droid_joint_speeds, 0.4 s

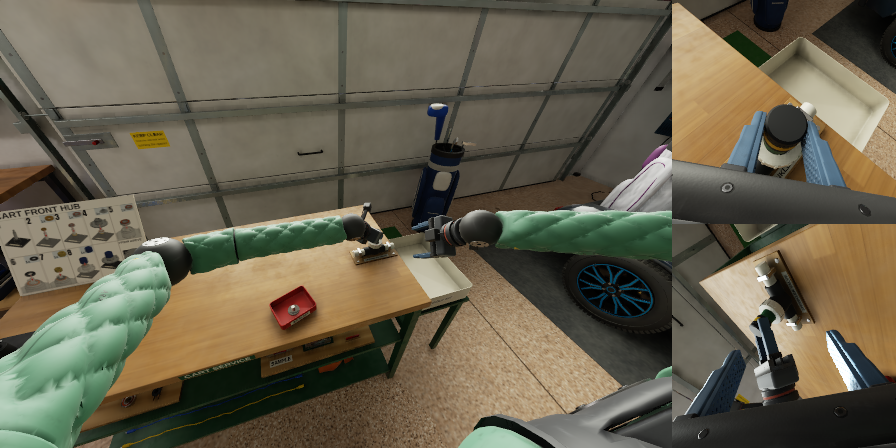R joints -2 96 -17 137 -132 36 166, 593 -409 205, 64 25 -73, -77 24 -59, 80. L joints 71 9 -93 92 38 -44 -136, 757 -342 115, 43 -64 -64, -83 -56 0, 35. Torso joints 727. Head -14 38. Camera 142 -27 699, 76 -19 -62, -24 -97 0

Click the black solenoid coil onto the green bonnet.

[0.00, 0.01, -0.01, 0.01, -0.01, 0.00, 0.01, 0.27, 0.04, 0.01, 0.01, 0.03, 0.03, -0.03, 0.01, 0.77, 0.000, 0.00, 0.00]
